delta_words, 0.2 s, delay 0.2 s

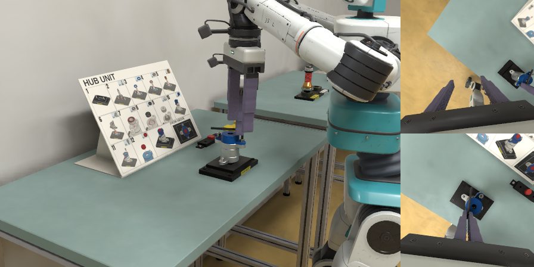R 120 404 1271, 0 100 0, 12 0 99, 5. L 93 292 992, 0 100 0, -27 0 96, 80. Base. Camera 531, 1 31 95, 100 -2 0

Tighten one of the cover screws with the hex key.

R right 1 away 4 cw 27 close 5 L right 0 B500500500
